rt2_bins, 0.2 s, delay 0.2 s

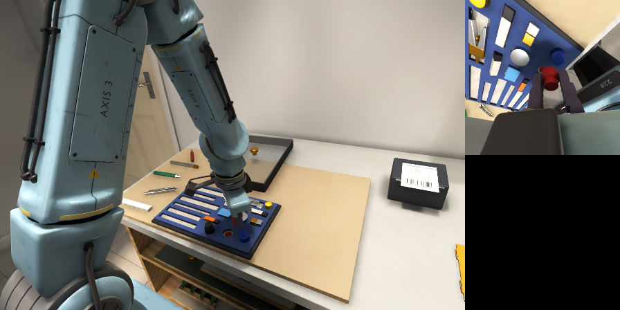R 399 -21 85, 0 -1 -100, -69 -72 1, 23. Base. Camera 16 -303 499, 72 50 -48, 51 -85 -12

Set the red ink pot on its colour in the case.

0 127 132 120 128 128 128 255 128 128 128
